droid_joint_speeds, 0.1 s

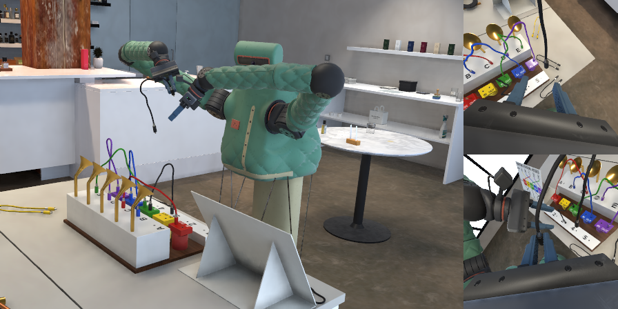R joints 128 54 -97 131 -55 47 -155, 535 -37 516, 14 72 -69, 79 -50 -36, 12. L joints 128 49 -105 136 -92 52 -133, 579 40 421, 44 -46 -77, -72 -69 0, 50. Torso joints 611. Base. Camera 1754 1642 780, -66 -71 -25, -74 67 6

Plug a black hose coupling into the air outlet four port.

[0.00, 0.00, 0.00, 0.00, 0.00, 0.00, 0.00, 1.00, 0.00, 0.00, 0.00, 0.00, 0.00, 0.00, 0.00, 0.55, 0.000, 0.000, 0.000, 0.00]
